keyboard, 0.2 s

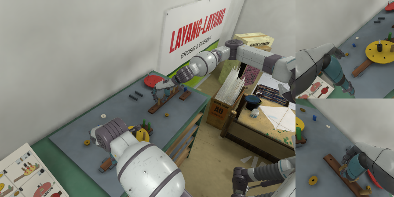R 136 785 975, -5 100 1, -95 -5 30, 23, tips 21 36 153, 33 80 155, 9 80 154. L -134 675 481, 1 100 0, 65 0 -76, 119, tips 21 14 152, 34 -129 154, 9 -130 155. Base. Camera 1677, 4 63 78, 100 -7 0

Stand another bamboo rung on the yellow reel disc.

R> x9 thumb 0 3 0 index 0 -3 0 middle 0 -3 0
